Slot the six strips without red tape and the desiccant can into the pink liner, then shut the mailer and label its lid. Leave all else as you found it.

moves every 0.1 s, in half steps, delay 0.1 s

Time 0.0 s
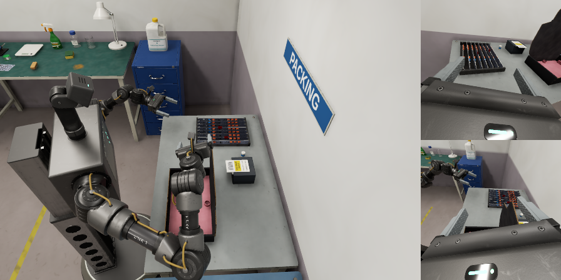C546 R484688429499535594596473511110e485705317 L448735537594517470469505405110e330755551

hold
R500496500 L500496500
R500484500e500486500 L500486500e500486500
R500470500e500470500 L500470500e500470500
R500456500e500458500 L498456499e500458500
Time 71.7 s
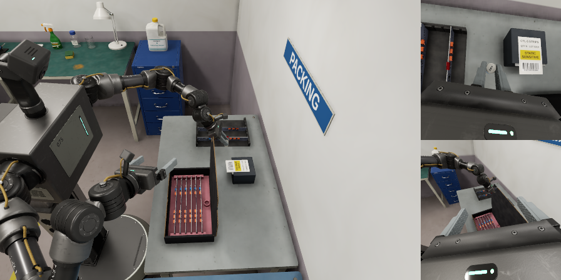C546 R459655375538535586591473470110e414672273 L518745480560579490485498401020e437681536

L391494459497502501500
L399498445496502499500
L413502427494504498500
L428506411494504498500
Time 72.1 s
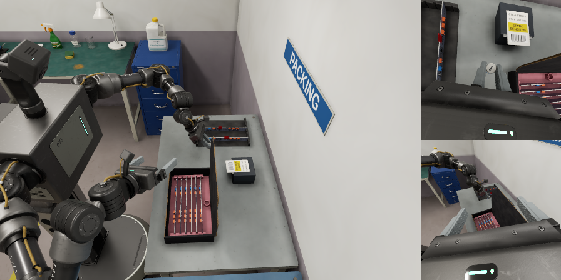C546 R459655375538535586591473470110e414672273 L499744472561578487484497401020e434682539

L446510397494502498500e549516436
L464514389495500496500e562516415
L481514385495500496500
L492516385495500496500e559510390
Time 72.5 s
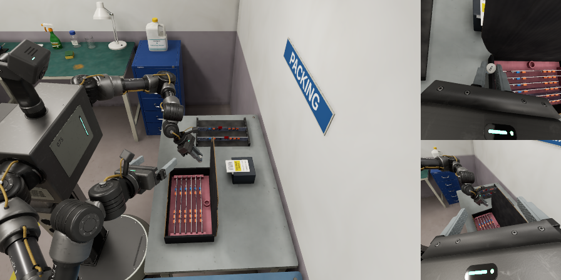C546 R459655375538535586591473470110e414672273 L489746451563576483483493402020e443686527

L502518385497500497500e556500385
L512518389500498496500e547506381
L517520391501496498500e535512378
L525524394502494501500
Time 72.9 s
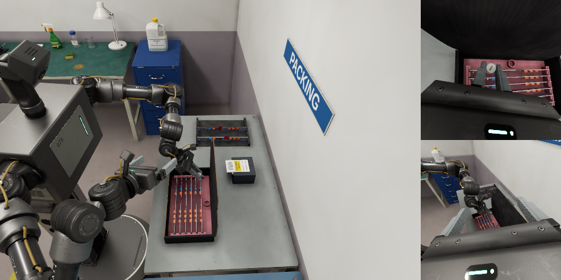C546 R459655375538535586591473470110e414672273 L490750427565574483483492402020e454687503

L534530402507490505500
L537536416512488509500
L531538443512488509500
L522534472508490507500
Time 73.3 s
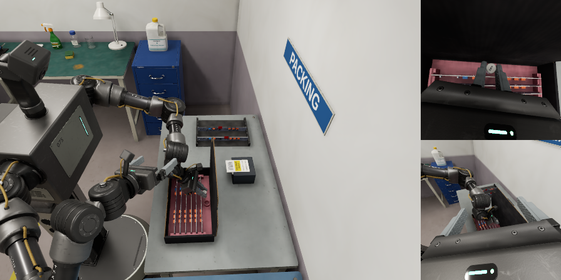C546 R459655375538535586591473470110e414672273 L496757407563577492491497400020e457690476

L512522492
L504508501502498501500
hold
hold
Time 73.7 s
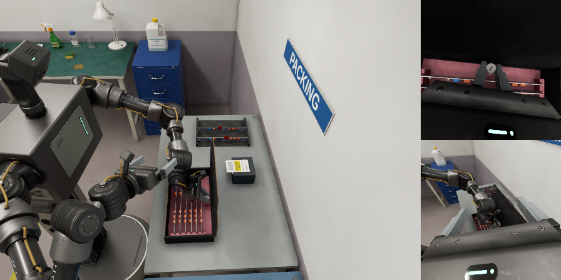C546 R459655375538535586591473470110e414672273 L498760405561579496494500400020e456691468

L499508502
L499516502500502500500
L499520504
L499518502
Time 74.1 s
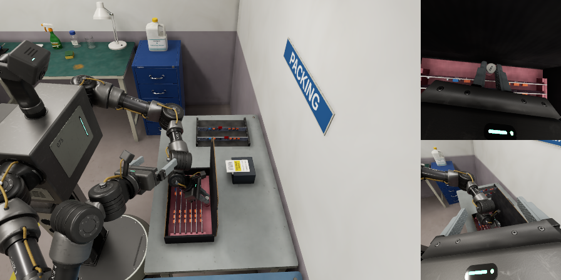C546 R459655375538534586591473470110e414672273 L498763405561579496494500400020e456692469

L500516500
L500518500
hold
hold
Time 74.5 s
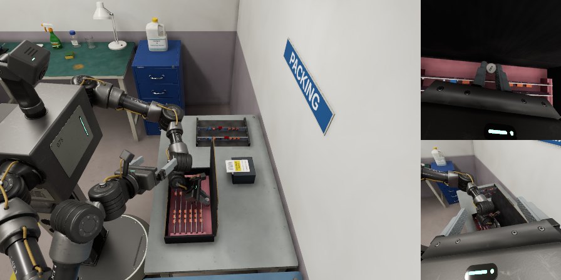C546 R459655375538535586591473470110e414672273 L498766405562579496494500400020e456694469

hold
L497500501
R503500499 L499500502500500500511
R516508493499496504500 L500500500
R532518485495492507500 L497498501
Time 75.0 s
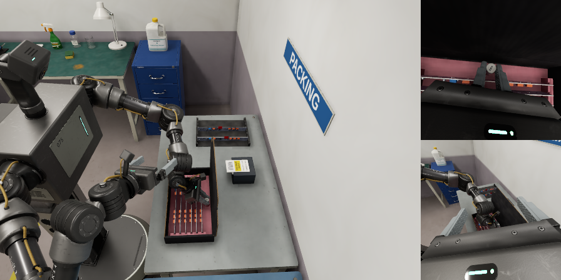C546 R459655375538534586591473470110e414672273 L498766405562579496493500400020e455694469

R553530474491488512500 L487484501
R570538465490484515479 L473466502
R578544460490484515500 L458440503497498503500e513454488
R579548458490486513460e521464517 L446424507495496507500e526404482
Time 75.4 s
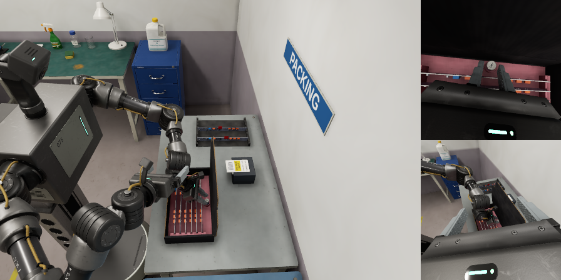C546 R469661370528541587596479479110e417671275 L496763406562579496493500400031e456693469

R576552455489488511500e520456514 L444414521490490513500e529372498
R573556451491490507461e519454516 L447418535486484520500e523370524
R570562454491494505500e522462520 L460430542482482525500e515390549
R569566456491496505470e525462525 L472442543478482528500e506404567
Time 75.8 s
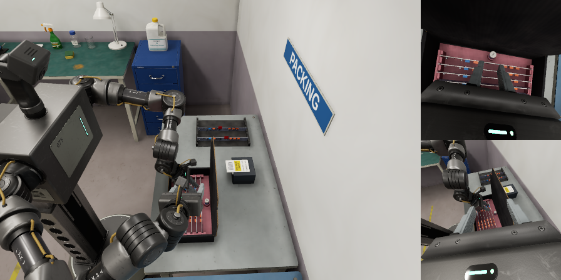C546 R485672360515548586599486490062e421664279 L485746409555583493500492400031e461671470

R566572459490496505500e528458533 L481454542477480530500e499420579
R561578460487496506483e536454544 L487460538477482530500e491432576
R553588463481494510500e548448568 L490464537476482527500e489456584
R544592470478492513500e560454599 L492468538476482527500
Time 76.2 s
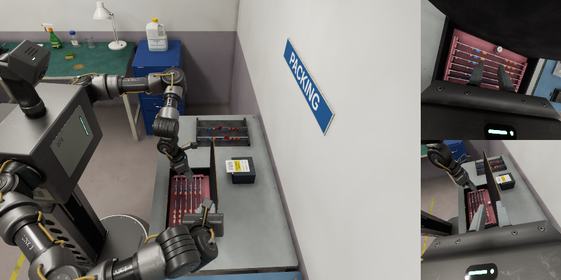C546 R499687351510554583599490495020e428655286 L480736418539591486516478404031e461654484

R536590484474490516500e565464614 L498470538476482527500
R525584501474490516500e553486605 L500474539476482527500
R513566511481492510500e529504567 L501476537476482527500
R502544516489496506500e517512533 L501476535476482527500
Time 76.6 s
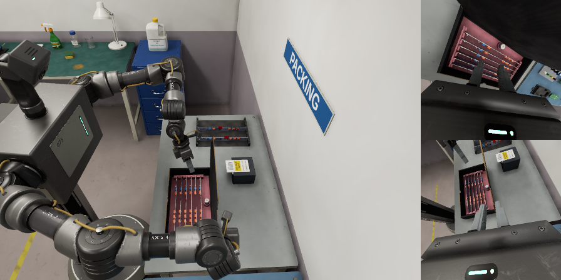C546 R506705346498567574600500503020e440648307 L479730425524594475533467412031e457652502

R496522509495498502500 L501476530476482527500
R499508504 L503476531477482525500
L506478535477482525500
L508480535476482527500
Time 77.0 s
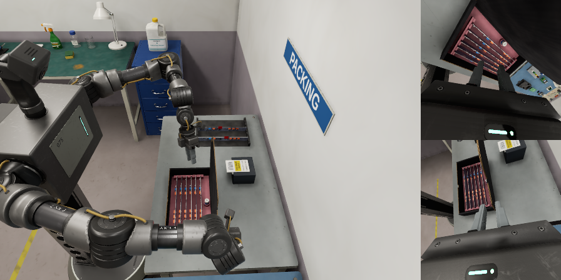C546 R506711348495571571600503505020e442650311 L480725432510592461551462423031e452655516

L509482536476482527500
L510480534477482525497
L509480532477482525500
L509480532477482525500
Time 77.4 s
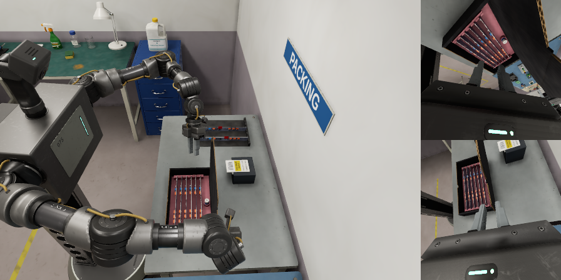C546 R507711349495571570600503505020e442650311 L482721440499585447568462438031e446658527

L510482534477482525500
L514480536477482525500
L515480534477482525500
L514480531477482525500
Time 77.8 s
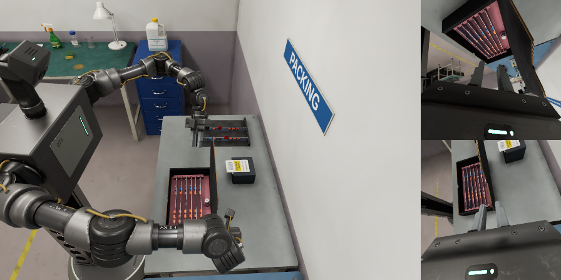C546 R507711349495571570600503505020e442650311 L484717447492574433582467454028e441662534

L515478532477482525500
L517476533477482525500
L519476533475482525500
L519476533475480525495
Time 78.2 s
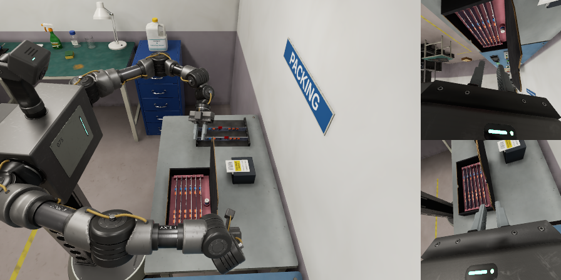C546 R507711349495571571600503505020e442650311 L488712454489560421592477470028e438665539

L522474530475480525500
L525472525476480523492
L532470512475480520500
L540468496472480517500
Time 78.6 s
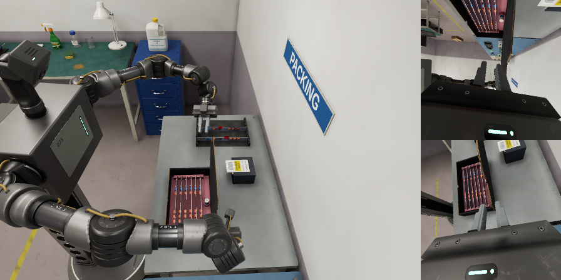C546 R507711349495571570600503505020e442650311 L493707460492544410599490487020e434670542

L543472474471480514500
L538480457473482513500
L524492449481488510500
L514498454490492505500
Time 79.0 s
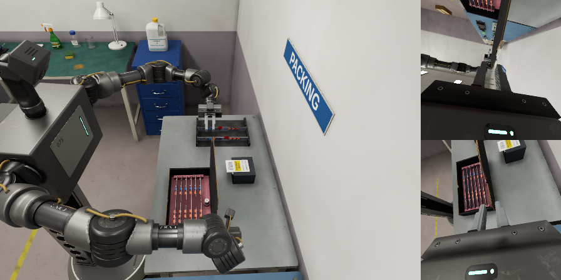C546 R507711349495571570600503505020e442650311 L502701455502523403600502502020e435681539

L505500472
hold
hold
hold
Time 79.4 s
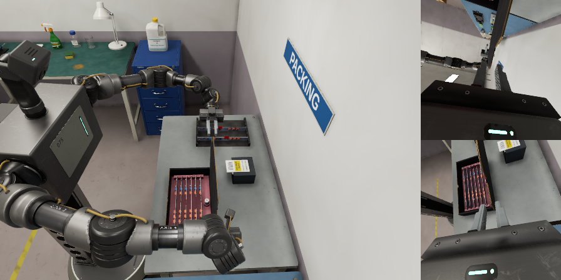C546 R507711349495571571600503505020e442650311 L503701449504521402600503504020e435683538

L501502481499500502500
L503500460499500502494
L503500449500500500500
L501500453501500496487e510502485
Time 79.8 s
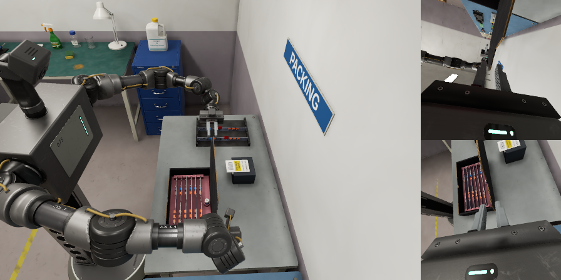C546 R507711349495571570600503505020e442650311 L503701446504520402600504504020e437684536

L494500472501500487500
L489498489501500477500
L485502500502500468500
L482502502502500462500
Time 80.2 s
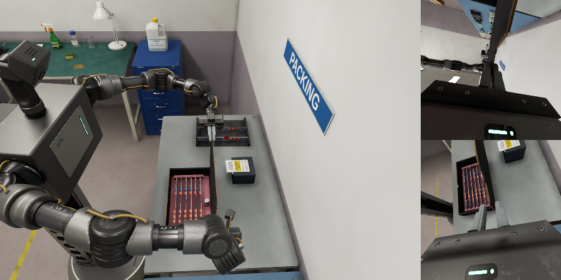C546 R507711349495571571600503505020e442650311 L502701439505521402600495504004e437685535

L482502502503500460500
L482504502503500460500
L485506500503500460496
L485508500502498458497
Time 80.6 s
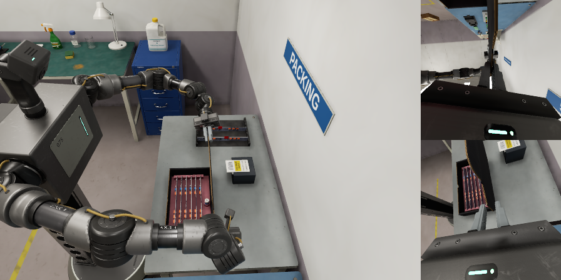C546 R507711349495571571600503505020e442650311 L498701439510520402595468504006e433686539

L485510500502498458500
R500500500 L487510501503498460508
L488508502504500458500
L488512502504500458500
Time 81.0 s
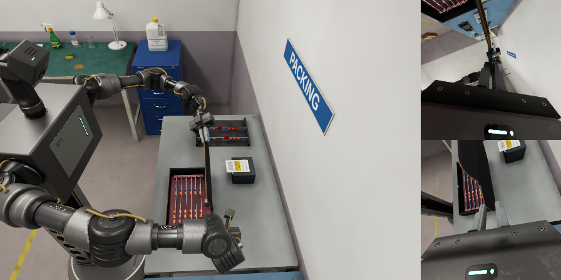C546 R506711349495571570600503505020e442650311 L495702439516516403582443504008e429688543

L488514502504500458500
L493516502504498458500
L495518502502498458500
L497520501504498458500
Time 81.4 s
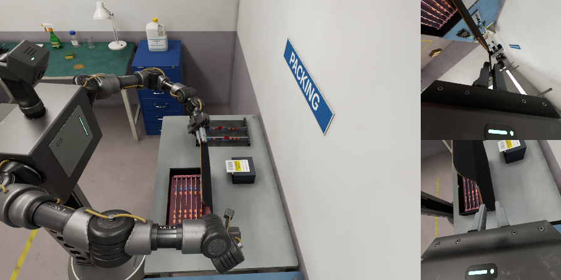C546 R506711349495571571600502505020e442650311 L492703439520513403562421502009e425690545

L499522502504498458500
L501522503503498460500e492508503
L499522502503498460500
L499522502503498460500
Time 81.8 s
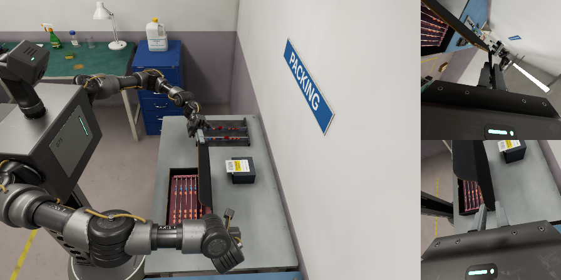C546 R506711349495571571600502505020e442650311 L491705439523507403536407502007e423692546

L501524503503500460500
L504522501505500461500
L504522501505498461500
L504522501503498460500
